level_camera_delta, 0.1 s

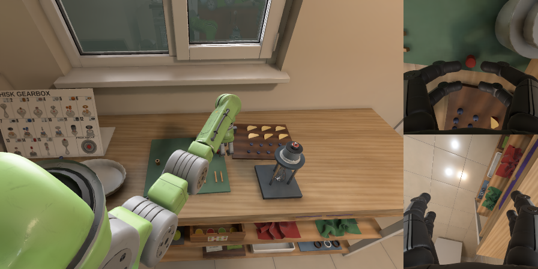R 581 522 107, 0 100 0, -38 0 93, 126, tips 18 -74 147, 18 74 147, -18 74 147, -18 -74 147. L 93 679 561, 0 100 0, -18 0 98, 26, tips 19 21 131, 18 -21 130, -18 -21 131, -18 21 131. Base. Head 28 46. Camera 707, 0 72 70, 100 0 0

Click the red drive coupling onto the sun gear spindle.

R500500500 L500507499500500500499t500500500i500500500m500500500r500500500 B500500500
